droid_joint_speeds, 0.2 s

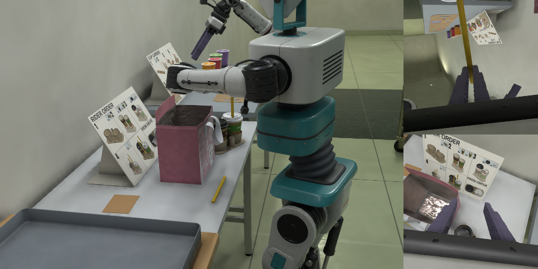R joints 79 44 -42 102 -101 97 14, 550 -191 413, 47 33 -82, 58 -81 0, 60. L joints 85 -7 -111 108 -13 -73 107, 420 -257 312, 71 -70 -6, 70 72 0, 10. Torso joints 394. Base. Camera -485 1319 775, 52 -77 -36, -84 -54 -5

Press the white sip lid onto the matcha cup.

[-0.01, 0.00, 0.00, 0.01, 0.00, 0.00, 0.01, 0.53, -0.15, -0.15, -0.15, -0.44, -0.17, 0.21, 0.17, 0.94, 0.004, 0.000, 0.000, 0.00]
